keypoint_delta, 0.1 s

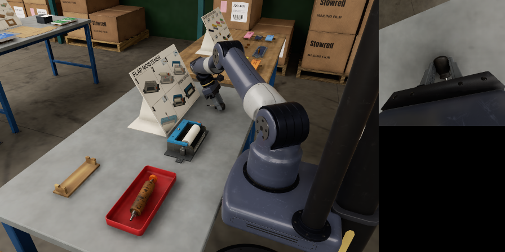R 161 665 1220, 50 85 -19, -37 1 -93, 35. Base. Camera 684, 1 54 84, 100 -1 0

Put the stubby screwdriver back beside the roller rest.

R500490500487500468513500533 B500500500
